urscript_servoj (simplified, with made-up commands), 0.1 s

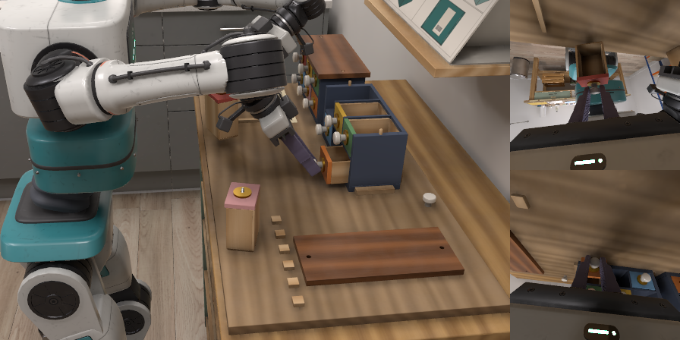R joints 107 23 -116 120 57 -71 106, 492 -63 60, 58 2 -81, -1 100 2, 23. L joints 85 36 -81 86 -39 110 -96, 325 118 174, -76 -29 -57, 36 -93 0, 24. Torso joints 388. Base. Camera 225 -1178 724, 11 85 -51, 99 -12 2
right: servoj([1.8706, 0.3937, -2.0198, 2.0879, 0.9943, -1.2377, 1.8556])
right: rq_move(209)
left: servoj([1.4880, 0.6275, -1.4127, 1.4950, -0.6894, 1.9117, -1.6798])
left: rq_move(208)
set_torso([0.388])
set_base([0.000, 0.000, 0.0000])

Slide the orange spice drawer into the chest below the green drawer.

right: servoj([1.8563, 0.3905, -2.0139, 1.9990, 1.0056, -1.2022, 1.7836])
right: rq_move(255)
left: servoj([1.4882, 0.6277, -1.4126, 1.4952, -0.6884, 1.9119, -1.6795])
left: rq_move(255)
set_base([0.000, 0.000, 0.0003])
